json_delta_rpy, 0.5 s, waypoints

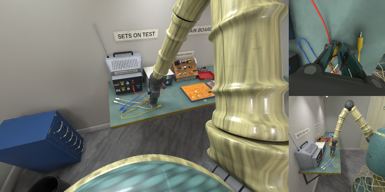R 625 -278 24, 17 -4 -98, -96 24 -18, 18. Camera 126 -29 614, 67 -24 -70, -34 -94 0

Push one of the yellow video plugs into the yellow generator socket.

{"arm": {"position": {"x": 6.5, "y": 26.0, "z": -2.4}, "rotation": {"roll": 0.3, "pitch": 0.4, "yaw": -0.5}}}
